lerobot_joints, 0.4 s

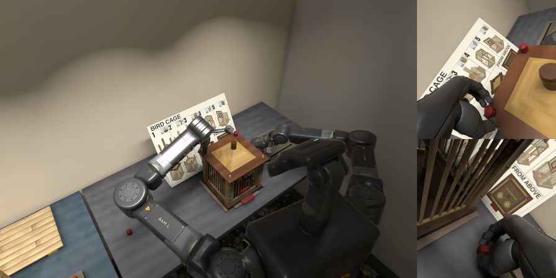R joints 82 51 -90 92 75 -43 10, 565 -210 19, 0 0 -100, 82 57 0, 13, tips 15 32 124, 24 59 125, 6 59 125, -9 40 61, -21 40 55. L joints 101 31 -81 98 69 -77 48, 546 59 218, 0 0 -100, -94 35 0, 27, tips 15 -26 124, 23 -67 125, 6 -68 126, -10 -40 66, -21 -39 59. Torso joints 244. Base. Camera -188 357 1013, 67 -29 -68, -42 -91 -2
{"right_j1.pos": 82.0, "right_j2.pos": 50.9, "right_j3.pos": -90.4, "right_j4.pos": 92.1, "right_j5.pos": 75.0, "right_j6.pos": -43.2, "right_j7.pos": 10.1, "right_grip.pos": 13, "right_thumb_x.pos": 15.4, "right_thumb_y.pos": 31.5, "right_thumb_z.pos": 124.3, "right_index_x.pos": 23.5, "right_index_y.pos": 58.9, "right_index_z.pos": 125.4, "right_middle_x.pos": 6.5, "right_middle_y.pos": 59.4, "right_middle_z.pos": 125.1, "right_ring_x.pos": -9.3, "right_ring_y.pos": 39.9, "right_ring_z.pos": 60.7, "right_little_x.pos": -20.5, "right_little_y.pos": 39.7, "right_little_z.pos": 54.7, "left_j1.pos": 100.6, "left_j2.pos": 31.3, "left_j3.pos": -80.6, "left_j4.pos": 98.4, "left_j5.pos": 69.4, "left_j6.pos": -76.5, "left_j7.pos": 48.3, "left_grip.pos": 28, "left_thumb_x.pos": 15.3, "left_thumb_y.pos": -26.1, "left_thumb_z.pos": 124.4, "left_index_x.pos": 23.5, "left_index_y.pos": -67.4, "left_index_z.pos": 124.9, "left_middle_x.pos": 6.5, "left_middle_y.pos": -67.8, "left_middle_z.pos": 125.8, "left_ring_x.pos": -10.3, "left_ring_y.pos": -40.4, "left_ring_z.pos": 65.7, "left_little_x.pos": -21.3, "left_little_y.pos": -39.3, "left_little_z.pos": 59.5, "t1.pos": 243.7, "forward.pos": 0.0, "left.pos": 0.0, "turn_left.pos": 0.0}

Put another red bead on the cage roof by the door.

{"right_j1.pos": 82.7, "right_j2.pos": 51.1, "right_j3.pos": -90.1, "right_j4.pos": 92.8, "right_j5.pos": 75.2, "right_j6.pos": -44.1, "right_j7.pos": 10.5, "right_grip.pos": 0, "right_thumb_x.pos": 16.2, "right_thumb_y.pos": 42.4, "right_thumb_z.pos": 121.2, "right_index_x.pos": 22.6, "right_index_y.pos": 54.0, "right_index_z.pos": 124.1, "right_middle_x.pos": 6.2, "right_middle_y.pos": 54.4, "right_middle_z.pos": 123.0, "right_ring_x.pos": -9.9, "right_ring_y.pos": 40.4, "right_ring_z.pos": 58.0, "right_little_x.pos": -20.6, "right_little_y.pos": 39.8, "right_little_z.pos": 52.4, "left_j1.pos": 102.4, "left_j2.pos": 33.5, "left_j3.pos": -79.0, "left_j4.pos": 99.6, "left_j5.pos": 71.4, "left_j6.pos": -79.1, "left_j7.pos": 48.3, "left_grip.pos": 28, "left_thumb_x.pos": 15.4, "left_thumb_y.pos": -25.5, "left_thumb_z.pos": 124.5, "left_index_x.pos": 23.5, "left_index_y.pos": -68.0, "left_index_z.pos": 125.4, "left_middle_x.pos": 6.5, "left_middle_y.pos": -68.5, "left_middle_z.pos": 125.8, "left_ring_x.pos": -10.4, "left_ring_y.pos": -40.6, "left_ring_z.pos": 65.7, "left_little_x.pos": -21.1, "left_little_y.pos": -39.3, "left_little_z.pos": 59.5, "t1.pos": 243.7, "forward.pos": 0.0, "left.pos": 0.0, "turn_left.pos": 0.0}
